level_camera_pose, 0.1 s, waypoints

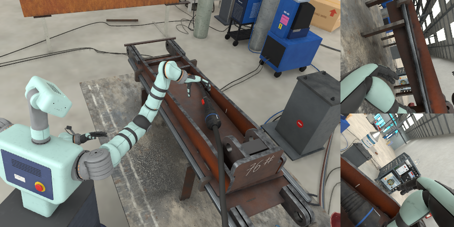R 202 810 1053, 40 91 -6, 90 -38 20, 81, tips 13 -9 104, 18 87 105, 3 87 105. L -291 1148 1040, 81 -42 -41, -57 -38 -73, 66, tips 12 0 105, 18 -78 105, 3 -79 105. Camera 1411, 5 67 74, 100 -8 0
R551703513540591494590462520081t500500500i500500500m500500500 L427787510581458459443462427066t500500500i500500500m500500500

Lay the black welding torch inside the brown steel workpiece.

done
